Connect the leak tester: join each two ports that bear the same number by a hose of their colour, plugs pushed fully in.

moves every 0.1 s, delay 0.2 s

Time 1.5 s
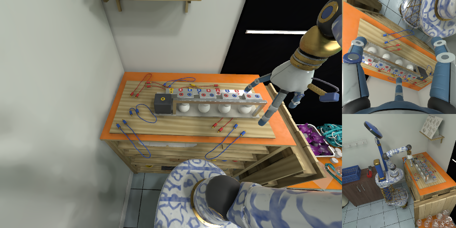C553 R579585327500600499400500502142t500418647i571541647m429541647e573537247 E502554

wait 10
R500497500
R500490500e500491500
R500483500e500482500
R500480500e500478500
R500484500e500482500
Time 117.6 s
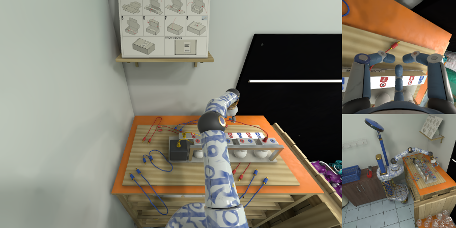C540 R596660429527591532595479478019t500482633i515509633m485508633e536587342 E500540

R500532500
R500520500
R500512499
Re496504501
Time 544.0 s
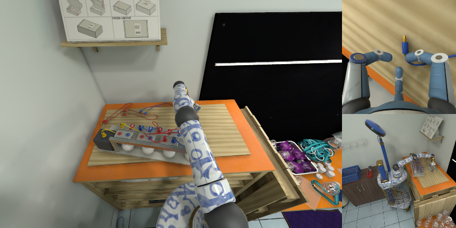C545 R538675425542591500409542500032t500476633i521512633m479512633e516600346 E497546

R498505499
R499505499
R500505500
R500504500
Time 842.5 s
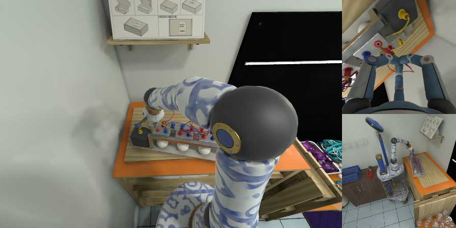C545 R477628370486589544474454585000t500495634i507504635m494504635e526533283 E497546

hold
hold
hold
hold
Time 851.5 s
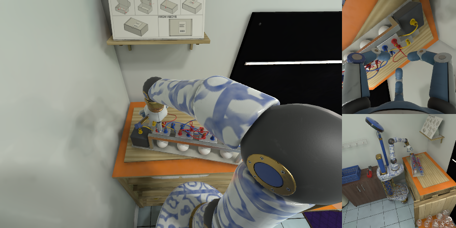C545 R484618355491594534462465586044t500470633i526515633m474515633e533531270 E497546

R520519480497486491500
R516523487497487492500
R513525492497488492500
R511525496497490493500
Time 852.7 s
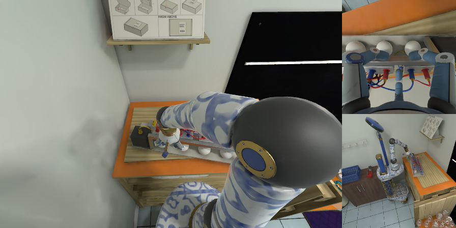C545 R500643345504597524423488562046t500469633i527515633m473515632e531532276 E497546

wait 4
R501501506
R502503513
R503504515
R503503514
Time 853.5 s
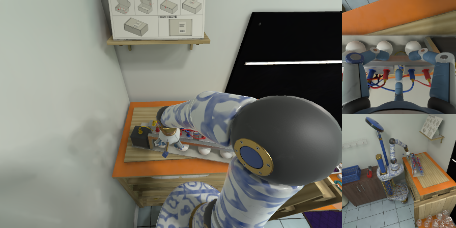C545 R500643347504597524423488563046t500469633i527515633m473515632e530532278 E497546

R502501508
hold
hold
R500500500
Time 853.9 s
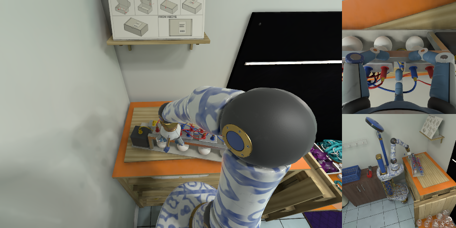C545 R501644351504597523423488563046t500469633i527515633m473515632e529533281 E497546

R500502501
R500505500
R500506500501499500500
R500506500
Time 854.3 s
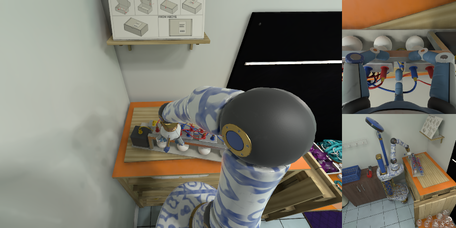C545 R501645352504597524423488563046t500469633i527515633m473515632e529533282 E497546

R500505500
R500505500
R500505500
R500505500
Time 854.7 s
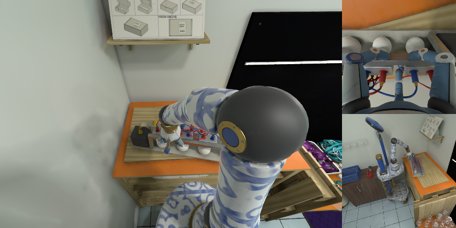C545 R501648352504597525422487562046t500469633i527515633m473515632e528533283 E497546

R500506500
R500506500
R500506500
R500505500
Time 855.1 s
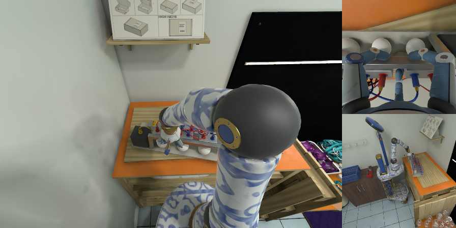C545 R501650352504597525422487562046t500469633i527515633m473515632e527534285 E497546

R500505499
R500505499
R500506500
R500506500
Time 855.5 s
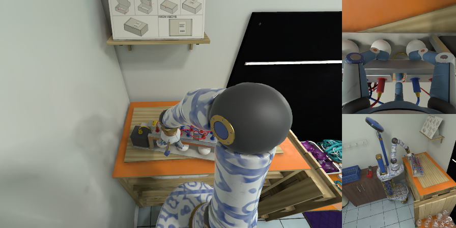C545 R501653352504597525422487562046t500469633i527515633m473515632e526534286 E497546

R500505500
R500505500
R500505500
R500504500
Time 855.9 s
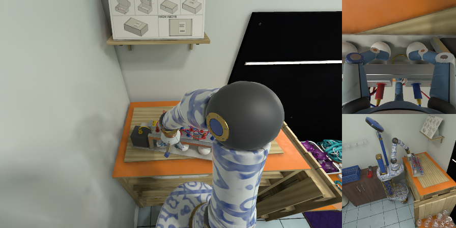C545 R501655352504597525422487562046t500469633i527515633m473515632e525535288 E497546

hold
R501500500
hold
Rt500499500i499500500
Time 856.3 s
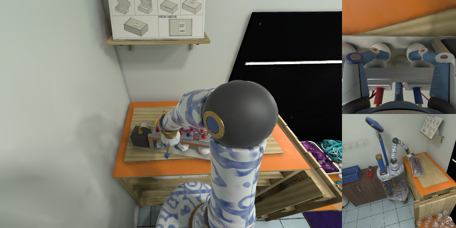C545 R501657352504597525422487562046t500469633i527515633m473515632e525535289 E497546

R500500501499500500500t500503500i497498500m503498500
Ri496498500m504498500
R501500502t500503500i496497500m504498500
R501500502500501499500t500506500i495497500m504498500
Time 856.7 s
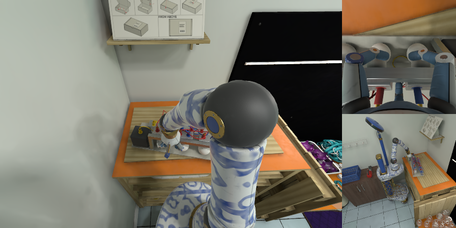C545 R501657352504597524422488562041t500471633i524514633m475514632e525535289 E497546

Ri495497500m504498500
R500500501500500500500t500504500i495498500m504498500
R500500501t500503500i496498500m504498500
Rt500503500i495497500m504497500
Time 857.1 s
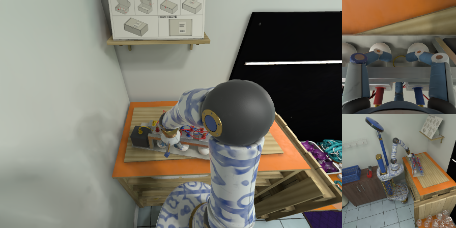C545 R501657352505597524423489563031t500476633i520511633m479512632e525535290 E497546

Rt500503500i496497500m504497500
Rt500504500i495497500m504497500
Rt500504500i495497500m504498500
Rt500504500i495497500m504498500
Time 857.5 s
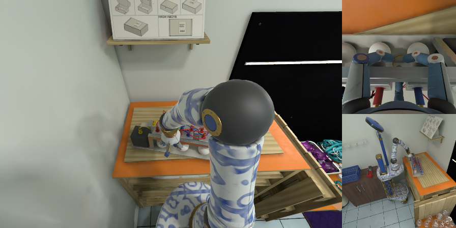C545 R501657353505597524423488562021t500480633i514508633m484509632e525535290 E497546

Rt500504500i495497500m504498500
Rt500505499i495497499m504498500
Rt500505499i495497499m504498500
Rt500505500i496498500m504498500
